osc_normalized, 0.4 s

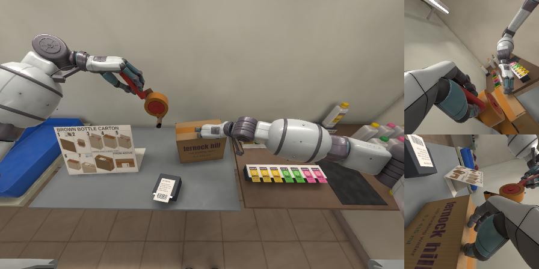R 646 -26 1012, 68 12 -72, -2 99 15, 40, tips 20 27 153, 34 88 155, 9 88 154. L 671 279 1262, 22 -45 -86, -9 87 -48, 16, tips 22 -36 153, 34 -72 154, 9 -72 154. Base. Head 0 46. Camera 129 0 1534, 70 0 -72, 0 -100 0

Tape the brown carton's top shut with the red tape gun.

[0.000, 0.000, 0.000, 0.000, 0.000, 0.000, 0.31, 0.000, 0.000, 0.000, -0.001, -0.002, 0.006, 0.000, 0.000, 0.000, 0.044, -0.351, 0.145, 0.394, 0.046, -0.005, 0.98, 0.000, 0.000, 0.000, 0.000, 0.000, 0.000, 0.000, 0.000, 0.000, 0.000, 0.000, 0.000, 0.000, 0.000]
